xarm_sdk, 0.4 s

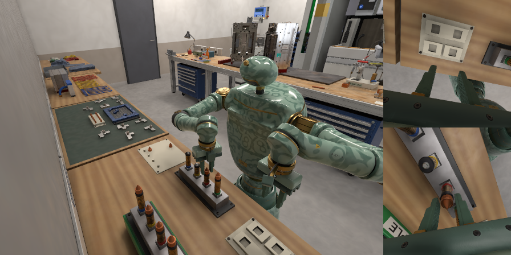R 445 48 129, 0 1 -100, -97 25 0, 29. L 424 339 208, 0 -1 -100, 1 -100 1, 40. Base. Camera 865 565 700, -49 -73 -48, -82 57 -2
right.set_servo_cartesian([444.6, 47.8, 129.1, -180.0, 0.4, -104.6])
right.set_gripper_position(222)
left.set_servo_cartesian([423.8, 339.3, 208.3, 179.4, 0.1, 0.4])
left.set_gripper_position(312)
base.move(0.0, 0.0, 0.0)

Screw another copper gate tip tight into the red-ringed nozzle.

right.set_servo_cartesian([444.8, 47.9, 129.3, -179.9, 0.4, -103.6])
right.set_gripper_position(0)
left.set_servo_cartesian([423.9, 339.4, 208.5, 179.4, 0.1, 0.4])
base.move(0.1, 0.0, 0.0)
